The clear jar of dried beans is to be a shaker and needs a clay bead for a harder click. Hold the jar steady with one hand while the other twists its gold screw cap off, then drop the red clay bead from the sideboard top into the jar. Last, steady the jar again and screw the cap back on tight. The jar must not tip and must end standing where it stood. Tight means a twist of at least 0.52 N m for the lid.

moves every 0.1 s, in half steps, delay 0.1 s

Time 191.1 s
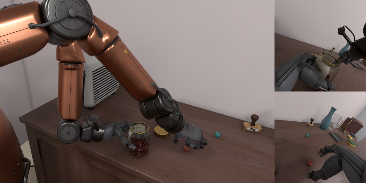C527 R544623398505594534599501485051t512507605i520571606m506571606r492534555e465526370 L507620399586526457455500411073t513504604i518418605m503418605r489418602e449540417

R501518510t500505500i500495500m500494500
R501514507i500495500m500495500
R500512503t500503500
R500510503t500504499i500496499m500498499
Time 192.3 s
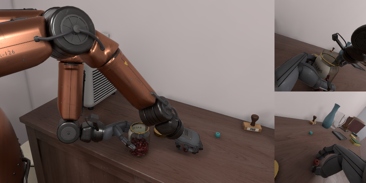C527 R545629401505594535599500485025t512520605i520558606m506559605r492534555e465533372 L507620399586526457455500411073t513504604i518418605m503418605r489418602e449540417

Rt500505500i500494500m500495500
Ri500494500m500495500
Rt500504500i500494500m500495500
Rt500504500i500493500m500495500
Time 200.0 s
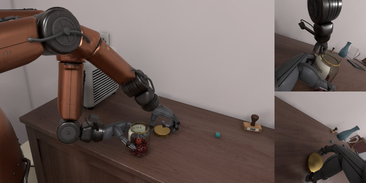C527 R528629424501600500599500512071t513498605i520581605m505581605r492534555e456536381 L507620399586526457455500411073t513504604i518418605m503418605r489418602e449540417

hold
hold
hold
hold
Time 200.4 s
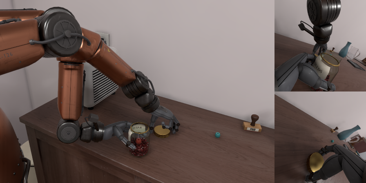C527 R528630424500600500599500512071t513498605i520581605m505581605r492534555e456537381 L507620399586526457455500411073t513504604i518418605m503418605r489418602e449540417

hold
hold
hold
Rt500504500i500495500m501495500 Lt500495500i500505500m500504500r500505500
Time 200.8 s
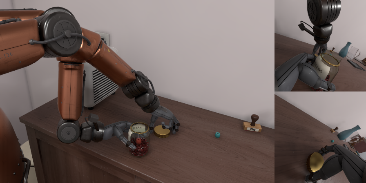C527 R528630424500600500599500512071t513498605i520581605m505581605r492534555e456537381 L507620399586526457455500411073t513504604i518418605m503418605r489418602e449540417

hold
R500498500t500504500i500495500 Lt500495500i500505500m500504500r500505500
Rt500503500i500495500m500495500 Lt500495500i500505500m500505500r500505500
Rt500504500i500495500m500495500 Lt500498500i499500500m500505500r500505500
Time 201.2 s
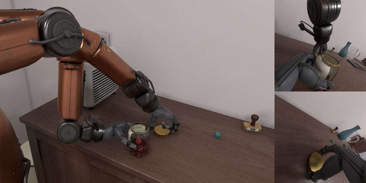C527 R528630424500600500599500512061t513502605i520576605m506576605r492534555e456537381 L507620399586526457455500411064t513499604i518423605m503422605r489422602e449540417

Ri500495500m500495500 Lt499500500i500499500r501500500
Rt500504500i500495500m500495500 Lt500482500i500509501r500502500
Rt499500500i500495500m500495500 Lt502463495i500520499m500507499r500504500
Ri500499500m500499500 Lt504451487i499527496m500512498r500507500
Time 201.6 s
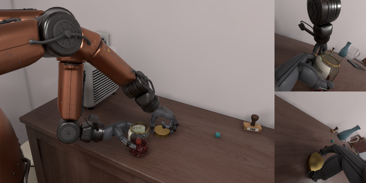C527 R528629424500600500599500512054t513504605i520571605m506571606r492534555e456537381 L507620399586526457455500411061t513498605i518425606m503424606r490424602e449540417

Rt501518499i499493500m500493499r500500499 Lm500513498
Rt503537493i499485498m499486496r500500497 Li499527496m500514498r501508500
Rt504547486i498478496m499479493 Li500528496
Rt504544487m499478493 Lt503452485i500529495m501516497r500507500
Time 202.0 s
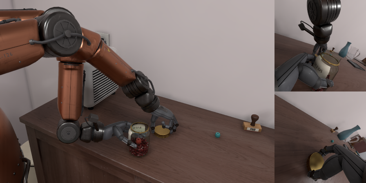C527 R528629424500600500599500512050t513507605i520570605m505570605r492534553e456537381 L507620399586526457455500411059t514496605i517425605m503424605r489424602e449540417

Rt504545485i498475494m500475492r500500498 Lt503451483i500531494m501518497
Rr500500498
Rr500500498
hold
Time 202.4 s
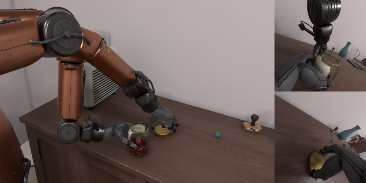C527 R528630424500600500599500512049t513507605i521569605m506569605r492534551e456537381 L507620399586526457455500411059t514496604i518425605m503425605r489425602e449540417

Rr500500498
Lt503449483i499532494m500519497
hold
Rr500501498
